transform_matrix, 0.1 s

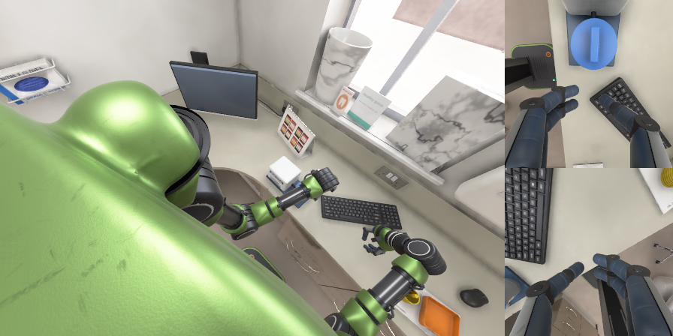R 512 -213 175, 0 0 -100, -56 -83 0, 13, tips 0 -16 145, 12 14 146, -12 14 146. L 552 60 175, 0 0 -100, 99 -15 0, 29, tips 0 24 145, 12 -23 146, -12 -23 146. Base. Head 45 58. Camera 86 51 954, 37 38 -85, 71 -70 0
right matrix: 0.831 -0.556 0.001 0.512 -0.556 -0.831 0.001 -0.213 0.001 -0.001 -1.000 0.175; gripper: 0.013; thumb: 0.000 -0.016 0.145; index: 0.012 0.014 0.146; middle: -0.012 0.014 0.146
left matrix: 0.155 0.988 0.000 0.552 0.988 -0.155 0.002 0.060 0.002 -0.001 -1.000 0.175; gripper: 0.029; thumb: 0.000 0.024 0.145; index: 0.012 -0.023 0.146; middle: -0.012 -0.023 0.146
base: 0.000 0.000 0.000
head: 0.792 1.009

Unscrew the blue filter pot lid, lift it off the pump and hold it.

right matrix: 0.831 -0.556 0.003 0.511 -0.556 -0.831 0.003 -0.212 0.001 -0.004 -1.000 0.175; thumb: 0.000 -0.015 0.146; index: 0.012 0.015 0.146; middle: -0.012 0.015 0.146
left matrix: 0.155 0.988 0.001 0.552 0.988 -0.155 0.004 0.060 0.004 0.000 -1.000 0.175; gripper: 0.030
base: 0.012 0.016 0.066
